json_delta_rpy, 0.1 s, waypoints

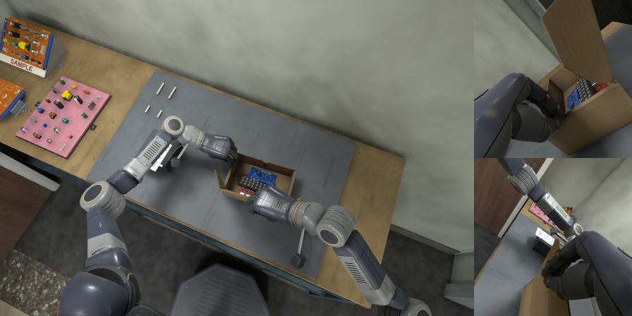R 382 -20 1135, 5 34 -94, 16 93 34, 0, tips 15 43 123, 23 50 125, 6 49 124, -10 40 65, -22 39 58. L 562 113 958, 7 -48 -88, -1 88 -48, 0, tips 15 -44 123, 23 -50 125, 7 -52 125, -10 -40 65, -21 -39 58. Base. Camera 194 -28 1949, 36 12 -93, 32 -95 0

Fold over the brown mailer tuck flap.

{"right": {"position": {"x": 6.1, "y": 0.8, "z": 1.2}, "rotation": {"roll": 0.2, "pitch": -0.1, "yaw": -0.1}, "thumb": {"thumb_x": 2.0, "thumb_y": 19.0, "thumb_z": -8.0}, "index": {"index_x": -2.0, "index_y": -10.0, "index_z": -4.0}, "middle": {"middle_x": -1.0, "middle_y": -9.0, "middle_z": -4.0}, "ring": {"ring_x": 0.0, "ring_y": 0.0, "ring_z": -3.0}, "little": {"little_x": 1.0, "little_y": 1.0, "little_z": -3.0}}, "left": {"position": {"x": -1.0, "y": 0.3, "z": -10.6}, "rotation": {"roll": 0.8, "pitch": 0.4, "yaw": -0.1}, "thumb": {"thumb_x": 1.0, "thumb_y": -10.0, "thumb_z": -4.0}, "index": {"index_x": -2.0, "index_y": 7.0, "index_z": -2.0}, "middle": {"middle_x": -2.0, "middle_y": 9.0, "middle_z": -3.0}, "ring": {"ring_x": 0.0, "ring_y": 0.0, "ring_z": -3.0}, "little": {"little_x": 0.5, "little_y": 0.0, "little_z": -1.9}}, "base": {"forward": 0.1, "left": -0.4, "turn_left": 0.0}}
